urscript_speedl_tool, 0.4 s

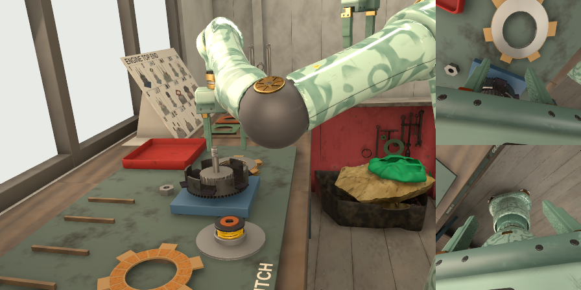R 365 58 1002, 0 100 0, 72 0 69, 110. L 1 232 741, -1 100 0, 100 1 -5, 60. Base. Camera 1081, -2 30 95, 100 7 0

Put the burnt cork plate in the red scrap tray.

speedl(in_tool([0.000, 0.000, 0.000, 0.00, 0.00, 0.00]), a=5) # right
rq_move(0) # right
speedl(in_tool([-0.079, -0.010, -0.014, 0.00, 0.00, 0.44]), a=5) # left
rq_move(162) # left
set_base([0.000, 0.000, 0.000])
